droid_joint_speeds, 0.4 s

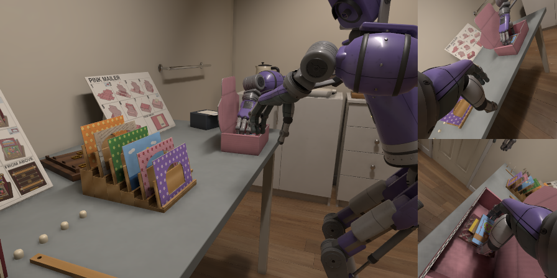R joints 94 32 -75 103 83 -61 -30, 458 23 840, 5 0 -100, -5 100 0, 76, tips 14 2 124, 22 92 125, 5 93 125, -12 93 121. L joints 126 127 -94 133 109 -53 -38, 303 387 953, 14 0 -99, -81 58 -12, 58, tips 15 -11 125, 21 -83 125, 4 -83 125, -12 -84 122. Torso joints 378. Base. Camera 169 1139 1146, 36 -89 -27, -93 -38 0

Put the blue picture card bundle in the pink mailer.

[0.01, 0.00, -0.02, 0.00, 0.00, 0.01, 0.00, 0.16, 0.000, -0.029, -0.001, 0.000, 0.019, -0.001, 0.000, 0.014, 0.000, 0.000, 0.012, 0.000, 0.00, 0.00, 0.00, 0.00, 0.00, 0.00, 0.00, 0.40, 0.000, 0.000, 0.000, 0.000, 0.000, 0.000, 0.000, 0.000, 0.000, 0.000, 0.000, 0.000, 0.000, 0.000, 0.000, 0.000]
